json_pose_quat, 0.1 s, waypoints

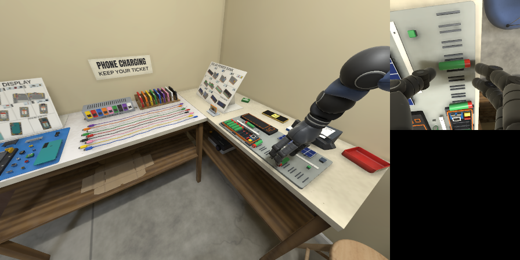R 632 -175 56, 8 11 -99, -67 74 3, 69, tips 0 -47 177, 15 46 178, -15 45 178. Camera 135 28 475, 74 31 -60, 38 -92 -1
{"arm": {"position": [0.632, -0.175, 0.056], "rotation": [0.056, -0.356, 0.932, 0.039], "gripper": 0.069, "thumb": [0.000, -0.047, 0.177], "index": [0.015, 0.046, 0.178], "middle": [-0.015, 0.045, 0.178]}}

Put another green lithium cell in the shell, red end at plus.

{"arm": {"position": [0.632, -0.175, 0.046], "thumb": [0.000, -0.046, 0.177], "index": [0.015, 0.046, 0.177]}}
